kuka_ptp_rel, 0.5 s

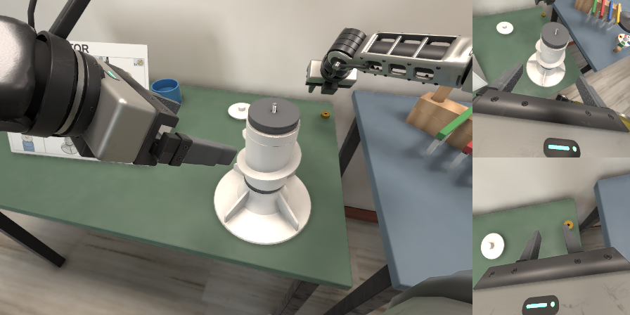R joints 88 63 -99 81 -125 55 62, 591 -483 123, 55 -33 -77, -51 -86 0, 43. L joints 123 33 -103 130 -94 34 38, 336 -64 293, 25 -71 -66, -94 -33 0, 105. Torso joints 294. Base. Head -22 46. Camera 115 -30 468, 65 -26 -72, -37 -93 0

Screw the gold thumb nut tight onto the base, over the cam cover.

R: PTP_REL {A1 -5.35, A2 -5.06, A3 -3.21, A4 -14.34, A5 2.35, A6 -6.09, A7 3.48}
R: GRIP(50.7)
L: PTP_REL {A1 0.02, A2 -0.03, A3 0.00, A4 0.05, A5 -0.11, A6 0.01, A7 0.13}
